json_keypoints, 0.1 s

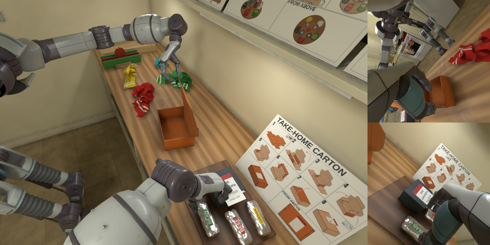R 749 -409 998, 4 -13 -99, 97 24 1, 72, tips 21 12 153, 30 104 154, 5 104 155. L 770 239 1087, 28 -40 -87, 89 44 9, 32, tips 21 -32 153, 30 -84 154, 6 -85 155. Base. Camera 594 -669 1659, 18 69 -70, 97 -23 2
{"right": {"points": [744.4, -392.8, 1117.3, 704.8, -419.7, 998.1, 793.9, -398.1, 998.9], "thumb": [21.2, 12.0, 153.5], "index": [30.1, 104.2, 154.4], "middle": [5.5, 103.9, 154.6]}, "left": {"points": [736.0, 286.5, 1192.1, 793.4, 250.1, 1089.8, 746.8, 227.3, 1085.1], "thumb": [21.3, -31.7, 153.1], "index": [29.7, -83.9, 154.3], "middle": [5.7, -84.6, 154.6]}, "base": [0.0, 0.0, 0.000]}

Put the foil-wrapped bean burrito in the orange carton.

{"right": {"points": [747.7, -405.1, 1117.2, 704.5, -428.9, 998.6, 795.1, -415.9, 998.4], "thumb": [21.4, 12.7, 153.5], "index": [30.1, 104.4, 154.4], "middle": [6.3, 104.4, 154.7]}, "left": {"points": [736.5, 286.6, 1191.7, 793.9, 250.4, 1089.4, 747.2, 227.5, 1084.6], "thumb": [21.1, -32.2, 153.3], "middle": [5.7, -85.0, 154.4]}, "base": [0.0, 0.2, 0.000]}
